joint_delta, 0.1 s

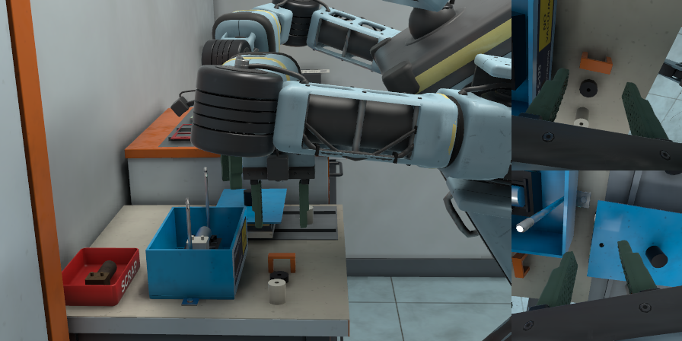R joints 142 29 -105 110 -75 80 55, 463 -101 920, 1 0 -100, 37 -93 0, 46. L joints 132 19 -95 121 98 -84 10, 369 29 889, 0 0 -100, -100 0 0, 60. Torso joints 341. Base. Camera 291 1144 1290, 10 -96 -27, -100 -9 -4

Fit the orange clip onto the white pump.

R489564515542483522242500 L475497478501462516506500 B500500500
